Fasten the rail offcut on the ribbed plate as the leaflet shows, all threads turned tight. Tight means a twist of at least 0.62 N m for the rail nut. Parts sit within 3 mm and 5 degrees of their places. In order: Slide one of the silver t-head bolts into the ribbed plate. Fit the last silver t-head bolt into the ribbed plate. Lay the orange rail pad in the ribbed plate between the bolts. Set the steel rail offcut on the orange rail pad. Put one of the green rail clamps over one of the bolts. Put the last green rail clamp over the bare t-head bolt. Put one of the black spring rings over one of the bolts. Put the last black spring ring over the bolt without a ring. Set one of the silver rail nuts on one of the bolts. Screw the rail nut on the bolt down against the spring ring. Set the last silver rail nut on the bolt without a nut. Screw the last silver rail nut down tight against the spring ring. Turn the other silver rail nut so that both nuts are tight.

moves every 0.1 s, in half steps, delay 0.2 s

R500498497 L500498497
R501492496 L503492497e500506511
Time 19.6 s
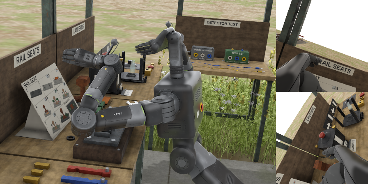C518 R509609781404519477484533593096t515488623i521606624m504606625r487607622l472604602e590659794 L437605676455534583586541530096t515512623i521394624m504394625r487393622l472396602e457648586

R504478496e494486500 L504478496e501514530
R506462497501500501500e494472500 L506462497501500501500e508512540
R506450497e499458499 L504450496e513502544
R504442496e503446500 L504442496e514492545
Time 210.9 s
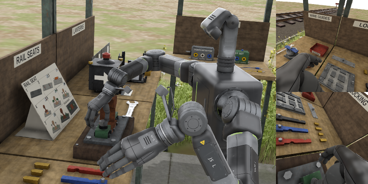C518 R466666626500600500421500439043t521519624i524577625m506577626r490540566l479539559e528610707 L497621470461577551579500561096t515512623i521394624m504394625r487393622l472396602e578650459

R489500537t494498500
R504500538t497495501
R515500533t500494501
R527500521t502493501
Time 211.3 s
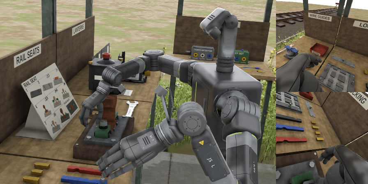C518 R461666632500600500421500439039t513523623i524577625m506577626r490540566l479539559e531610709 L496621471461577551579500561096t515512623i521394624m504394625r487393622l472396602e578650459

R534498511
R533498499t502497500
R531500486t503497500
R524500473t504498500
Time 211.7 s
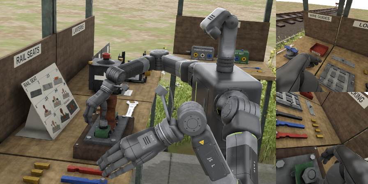C518 R466666637500600499421500439044t512518624i524577625m506577626r490540566l479539559e535610711 L496621471461577551579500561096t515512623i521394624m504394625r487393622l472396602e578650459

R514500466t505500501
R497498463t506502501
R485498465t505505500
R472498474t504508500 L499500499
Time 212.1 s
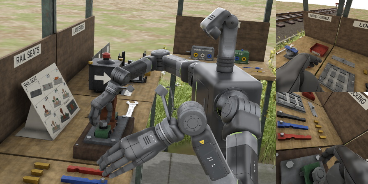C518 R471667632500600500421500439052t514510625i524577625m506577626r490540566l479539559e534611711 L497621471461577551579500561096t515512623i521394624m504394625r487393622l472396602e578650459

R463498486t501510499e470496482
R460498500t498510499e479494487
R463500514t494509499
R473500530t492504500
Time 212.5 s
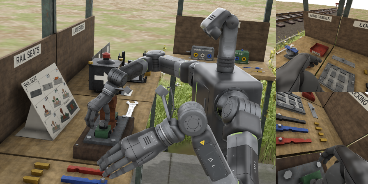C518 R466667627501600499421500439048t523515625i524577625m506577626r490540566l479539559e528610707 L497621470461577551579500561096t515512623i521394624m504394625r487393622l472396602e578651459

R486500537t491500500
R503502540t492496500
R517502537t494494500
R527500524t497493501
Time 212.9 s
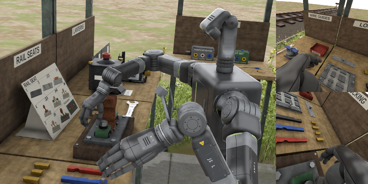C518 R461667632500600499421500439038t515525623i524577625m506577626r490540566l479539559e530610709 L496622470461577551579500561096t515512623i521394624m504394625r487393622l472396602e578651459

R531498511t502496501
R533500499t504496501
R530500487t505498500
R521498476t504499500
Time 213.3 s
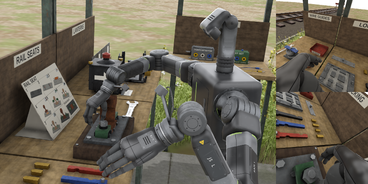C518 R467667636500600499421500439045t511517624i524577625m506577626r490540566l479539559e536610712 L496621471461577551579500561096t515512623i521394624m504394625r487393622l472396602e578651459

R511498466t505501500
R497498463
R486498466t505506500
R472498474t503508500
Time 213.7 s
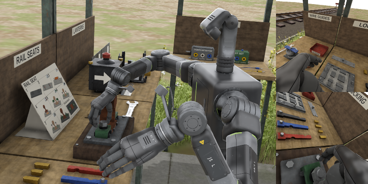C518 R471667632500600500421500439052t514510624i524577625m506577626r490540566l479539559e534611711 L497621471461577551579500561096t515512623i521394624m504394625r487393622l472396602e578651459

R462500484t501509500
R460500500t498510499
R463500514t495508499e490494493
R473500530t492504499e503490503
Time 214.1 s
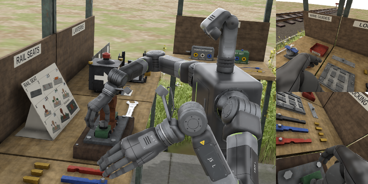C518 R466667626501600499421500439047t522515625i524577625m506577626r490540566l479539559e528611707 L497621470461577551579500561096t515512623i521394624m504394625r487393622l472396602e578651459

R486500537t492500500
R503502540t494496500
R515498535t497495501
R528502526t498493501
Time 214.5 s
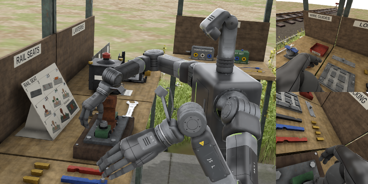C518 R461667631501600500421500439039t516523623i524577625m506577626r490540566l479539559e529610708 L496622470461577551579500561096t515512623i521394624m504394625r487393622l472396602e578651459

R532500513t501495501
R533498499
R530498487t504497500
R518498487t505498500
